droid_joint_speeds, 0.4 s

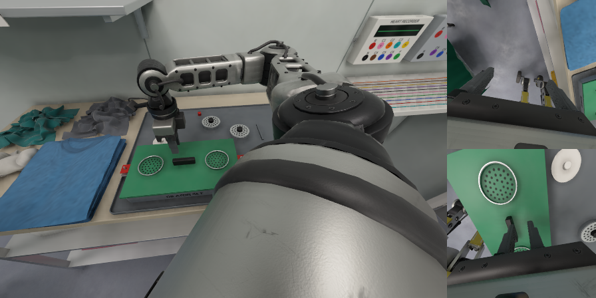R joints 72 68 -75 119 -97 91 13, 376 -284 110, 0 0 -100, 59 -81 0, 26. L joints 105 46 -90 85 -80 101 -140, 491 254 256, 0 0 -100, 0 -100 0, 110. Torso joints 414. Base. Head -60 48. Camera 79 -68 466, 34 -58 -74, -87 -50 0

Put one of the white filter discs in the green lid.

[0.18, -0.40, -0.08, -1.00, -0.01, 0.02, -0.60, 0.74, 0.00, 0.01, 0.00, 0.01, 0.00, 0.00, 0.00, 0.00, 0.003, 0.000, 0.000, 0.000, 0.00, 0.00]
